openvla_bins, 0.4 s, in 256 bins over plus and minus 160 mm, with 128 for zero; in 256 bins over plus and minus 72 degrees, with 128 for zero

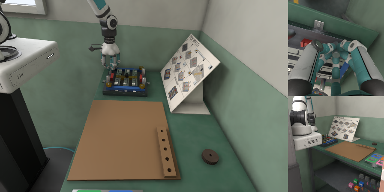R -195 -166 994, -7 82 56, 57 -43 70, 13, tips 0 -14 145, 14 -5 145, 9 12 146, -9 12 146, -14 -4 146. Base. Camera 502, 8 -82 -56

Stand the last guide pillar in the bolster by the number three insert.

128 128 128 128 128 128 24 128 112 138 151 119 146 143 150 147 113 148 146 104 120 146 128 128 128
